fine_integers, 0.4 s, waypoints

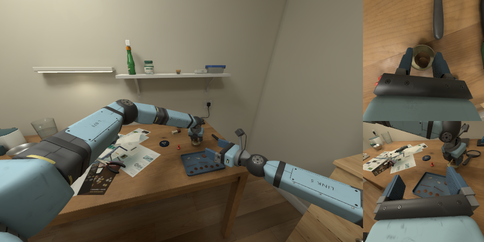R 614 150 176, 26 96 -9, 96 -26 0, 94. L 834 333 50, 42 12 -90, 26 -97 0, 46. Camera 147 47 509, 79 47 -40, 51 -86 0
61408,14967,17627,-14746,-11232,-13497,9400,83355,33336,5027,-29764,-3949,-6888,4615

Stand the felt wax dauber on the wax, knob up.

61418,14956,17625,-14746,-11231,-13495,9400,83371,33341,5188,-29768,-3968,-6896,4873
